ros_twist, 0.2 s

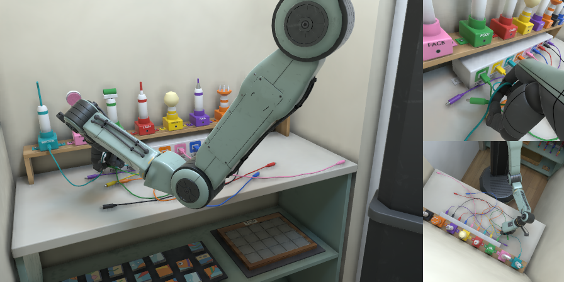R 719 -55 59, 34 2 -94, -5 -100 -4, 0, tips 22 52 128, 25 65 129, 8 54 75, -14 52 67. Base. Camera -130 632 533, 52 -78 -35, -84 -55 -2

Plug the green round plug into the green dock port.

twist: {linear: {x: -0.105, y: 0.126, z: -0.045}, angular: {x: -0.10, y: -0.53, z: 0.31}}
gripper: {position: 0.000}
thumb: {thumb_x: 0.005, thumb_y: 0.011, thumb_z: -0.010}
index: {index_x: 0.005, index_y: -0.015, index_z: -0.010}
middle: {middle_x: 0.000, middle_y: 0.000, middle_z: 0.000}
ring: {ring_x: 0.000, ring_y: 0.000, ring_z: 0.000}
cmd_vel: {linear: {x: 0.000, y: 0.000}, angular: {z: 0.00}}
